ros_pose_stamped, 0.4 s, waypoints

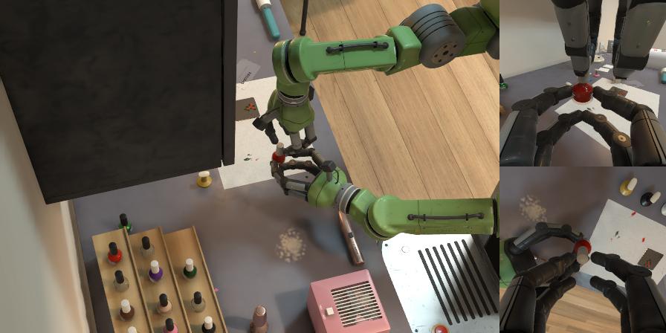R 532 -132 917, 0 0 -100, 41 -91 0, 20, tips 19 -18 146, 18 18 147, -18 17 146, -18 -18 146. L 544 -117 856, 59 -79 -17, -80 -60 0, 22, tips 18 18 146, 18 -20 146, -18 -5 145, -18 5 145. Camera 901 776 2319, -17 -52 -84, -96 27 3
right_pose: {position: {x: 0.5320, y: -0.1325, z: 0.9174}, orientation: {x: 0.978, y: 0.208, z: -0.001, w: 0.000}}
right_gripper: {position: 0.0200}
right_thumb: {thumb_x: 0.0185, thumb_y: -0.0178, thumb_z: 0.1464}
right_index: {index_x: 0.0184, index_y: 0.0182, index_z: 0.1466}
right_middle: {middle_x: -0.0184, middle_y: 0.0173, middle_z: 0.1462}
right_ring: {ring_x: -0.0184, ring_y: -0.0175, ring_z: 0.1460}
left_pose: {position: {x: 0.5441, y: -0.1167, z: 0.8555}, orientation: {x: 0.685, y: -0.340, z: 0.577, w: 0.288}}
left_gripper: {position: 0.0221}
left_thumb: {thumb_x: 0.0180, thumb_y: 0.0183, thumb_z: 0.1460}
left_index: {index_x: 0.0184, index_y: -0.0197, index_z: 0.1460}
left_middle: {middle_x: -0.0184, middle_y: -0.0050, middle_z: 0.1452}
left_ring: {ring_x: -0.0184, ring_y: 0.0049, ring_z: 0.1453}

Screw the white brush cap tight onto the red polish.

right_pose: {position: {x: 0.5323, y: -0.1327, z: 0.9180}, orientation: {x: 0.978, y: 0.208, z: -0.001, w: 0.000}}
right_gripper: {position: 0.0197}
right_thumb: {thumb_x: 0.0186, thumb_y: -0.0184, thumb_z: 0.1465}
right_index: {index_x: 0.0184, index_y: 0.0180, index_z: 0.1463}
right_middle: {middle_x: -0.0184, middle_y: 0.0184, middle_z: 0.1461}
right_ring: {ring_x: -0.0184, ring_y: -0.0183, ring_z: 0.1469}
left_pose: {position: {x: 0.5442, y: -0.1167, z: 0.8558}, orientation: {x: 0.685, y: -0.340, z: 0.577, w: 0.288}}
left_gripper: {position: 0.0072}
left_thumb: {thumb_x: 0.0184, thumb_y: -0.0014, thumb_z: 0.1375}
left_index: {index_x: 0.0204, index_y: 0.0092, index_z: 0.1320}
left_middle: {middle_x: -0.0184, middle_y: 0.0209, middle_z: 0.1291}
left_ring: {ring_x: -0.0184, ring_y: -0.0211, ring_z: 0.1292}
